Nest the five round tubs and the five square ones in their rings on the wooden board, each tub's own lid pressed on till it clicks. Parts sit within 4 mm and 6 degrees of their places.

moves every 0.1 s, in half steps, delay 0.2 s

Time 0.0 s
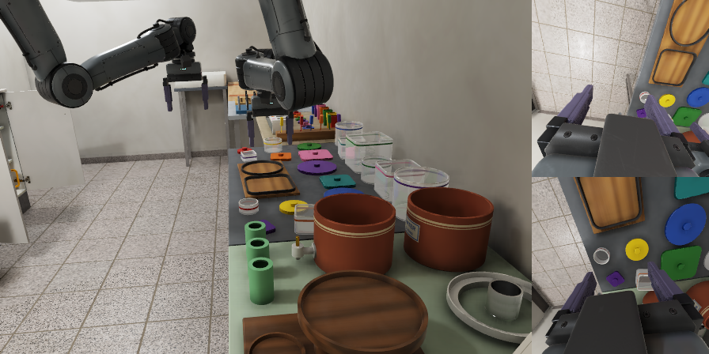C520 R501575524500600500600500508094e516523441 L441554550500600500600500508094e387524483

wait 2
Le490498510
Le485496519
hold
Le492498510
hold
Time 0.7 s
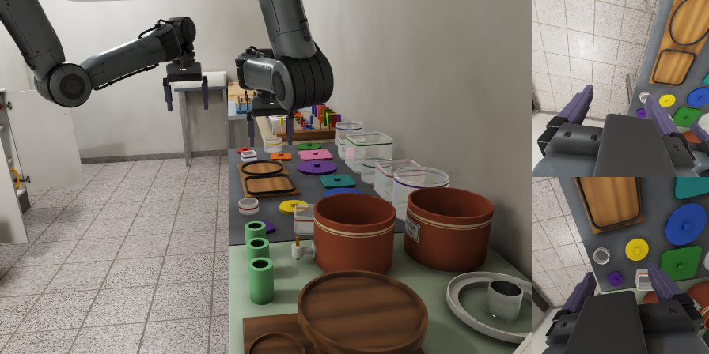C520 R501575524500600500600500508094e516523441 L441554550500600500600500508094e385524485

hold
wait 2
B500501498
B500502494
B501504489
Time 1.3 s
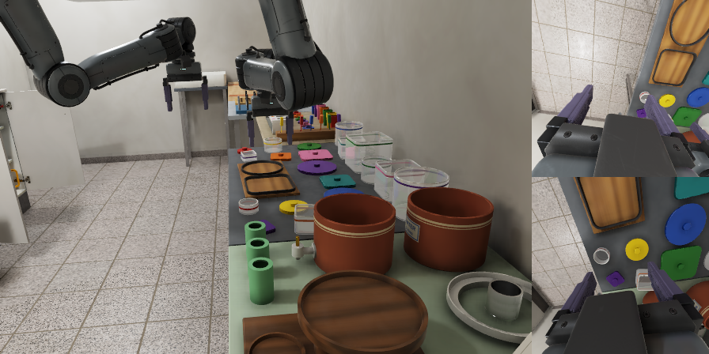C520 R501575524500600500600500508094e516523441 L441554550500600500600500508094e384524486

B501506484
B501508479
B501510473
B501511468
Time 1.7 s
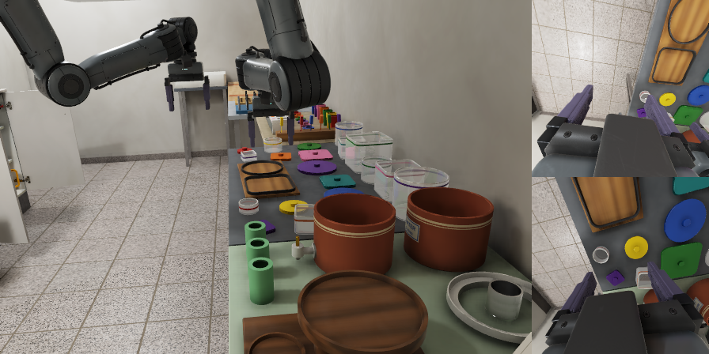C520 R502575521500600500600500504094e512523437 L443554550500600500600500505094e383524489

B502513463
B502515459
B503517455
B503518450
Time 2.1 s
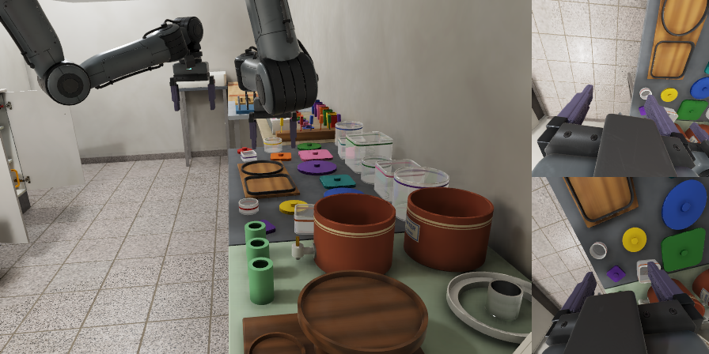C520 R503575514500600500600500494094e504523429 L448554548500600500600500494094e382524495

B503520446
B503521442
B504522438
B504523435
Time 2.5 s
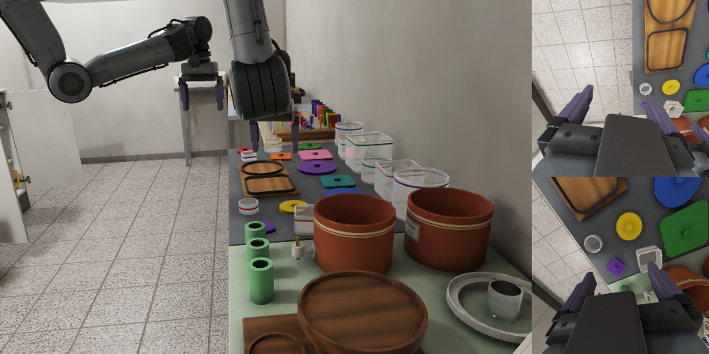C520 R504575503500600500598500478094e491523418 L454554546500600500598500478094e381524504

B504525432
B504526429
B505527426
B505528423
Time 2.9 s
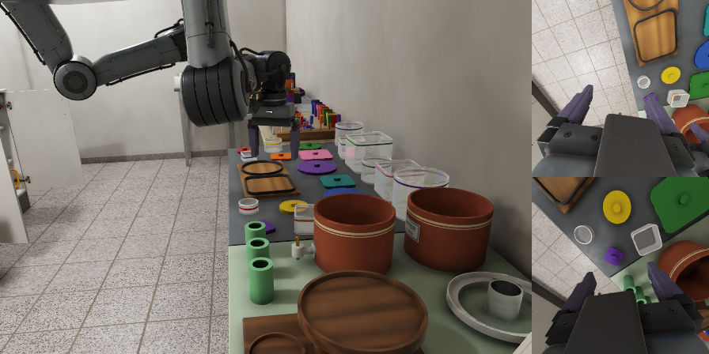C520 R502575489500600500591500459094e471523409 L462554541500600500591500459094e382524515

B505528421
B505529420
B505529419
B506530418
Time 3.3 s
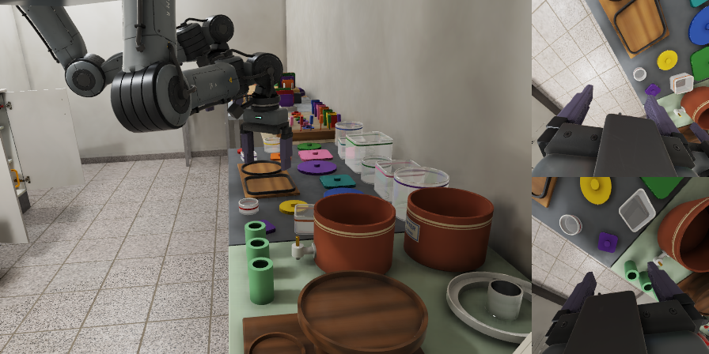C520 R495575472500600500576500436094e447523403 L471554532500600500576500436094e386524528

B506530416
B506530416
B505530416
B505531416
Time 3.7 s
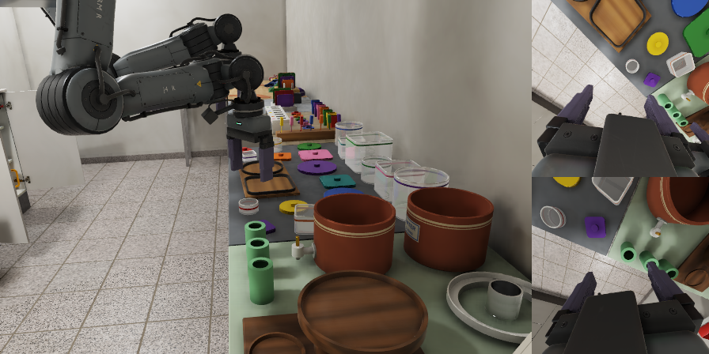C520 R486575459500600500560500420094e420523403 L477554524500600500560500420094e393524540

B506530417
B506530418
B505529419
B505529420
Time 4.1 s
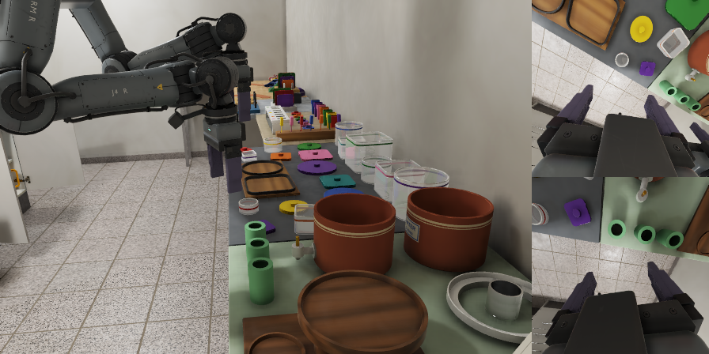C520 R473575448500600500537500407094e395523411 L480554513500600500537500407094e404524550

B505528422
B505527424
B505526427
B504526430
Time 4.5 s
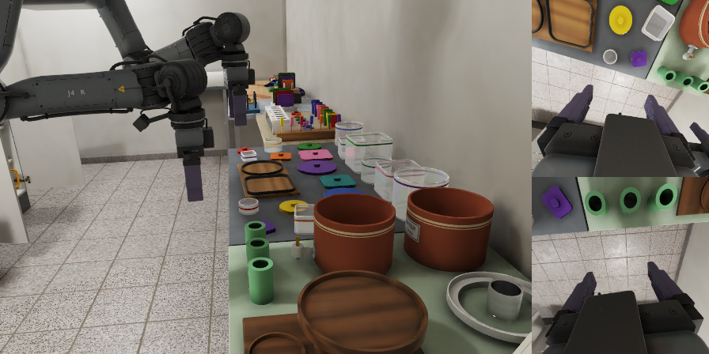C520 R458575440500600500513500401094e373523423 L481554501500600500513500401094e416524556

B504525432
B504523436
B504522439
B503521443
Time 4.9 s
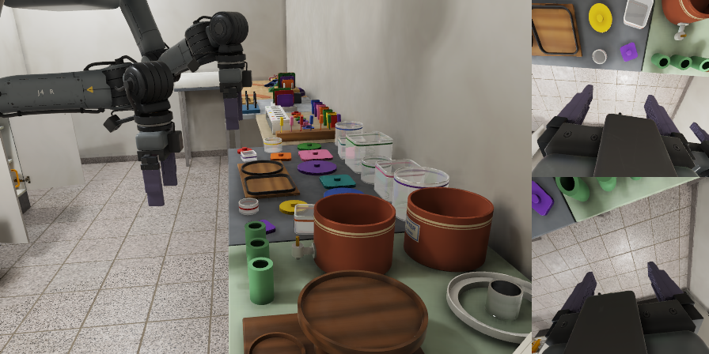C520 R441575437500600500489500401094e357523438 L478554491500600500489500401094e427524559

B503519447
B503517451
B503516455
B502515460
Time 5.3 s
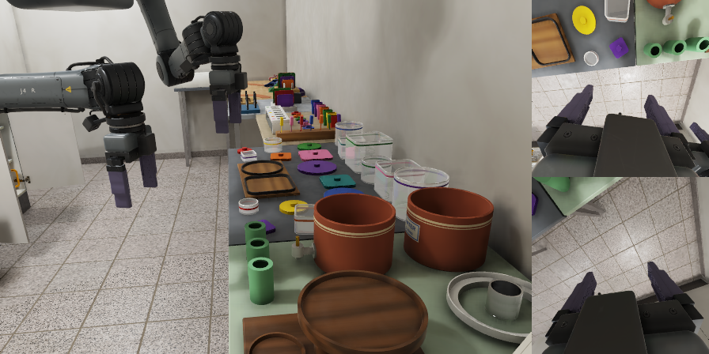C520 R431575437500600500475500403094e347523452 L476554484500600500475500403094e436524559

B501513465
B501511470
B501509475
B501507480
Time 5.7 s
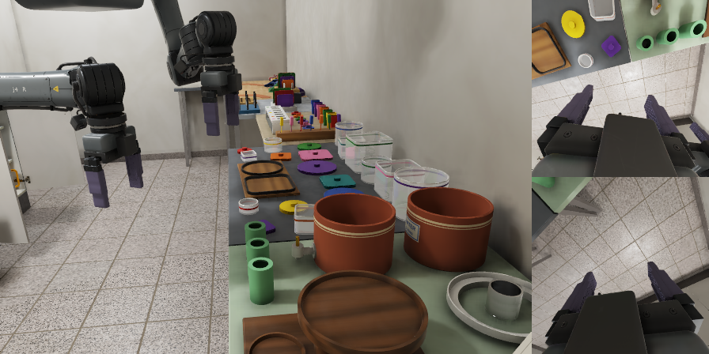C520 R422575438500600500462500407094e342523462 L473554479500600500462500407094e442524559

B501505485
B501504490
hold
hold
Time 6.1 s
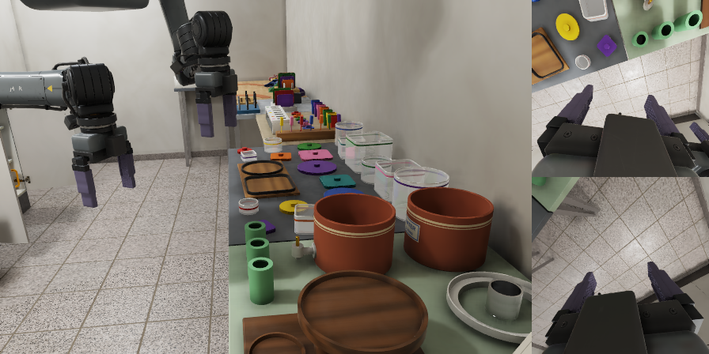C520 R419575438500600500458500409094e340523467 L472554477500600500458500409094e445524559

hold
hold
hold
E503500
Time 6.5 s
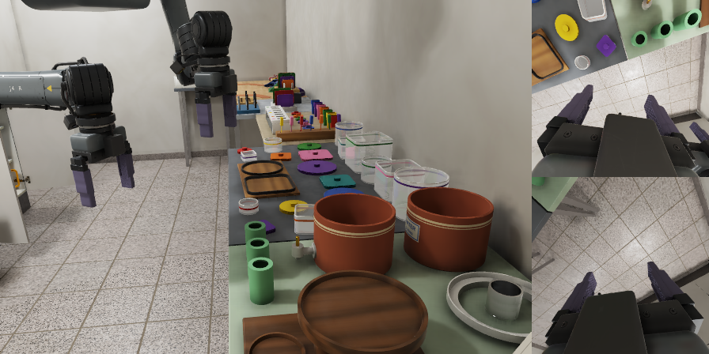C520 R419575438500600500458500409094e340523467 L472554477500600500458500409094e445524559

E515501
E538502
E566503
E594504
E619505
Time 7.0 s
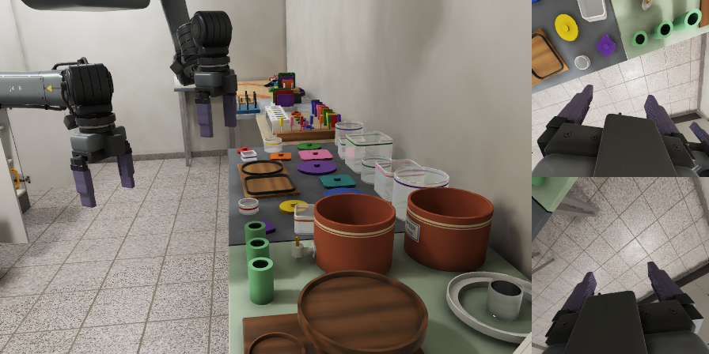C520 R419575438500600500458500409094e340523467 L472554477500600500458500409094e445524559

E639505
E655506
E665507
E668507
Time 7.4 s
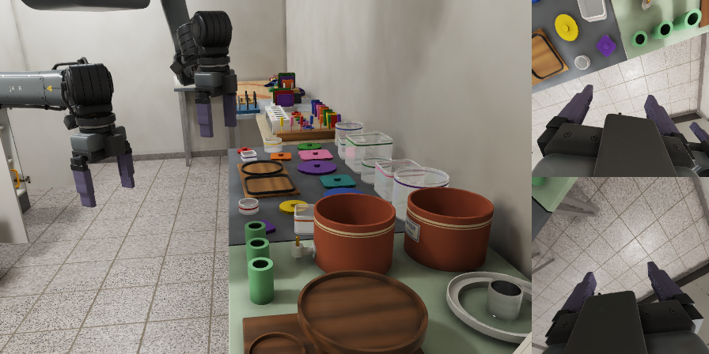C520 R419575438500600500458500409094e340523467 L472554477500600500458500409094e445524559

E665507
E655506
E640506
E620505
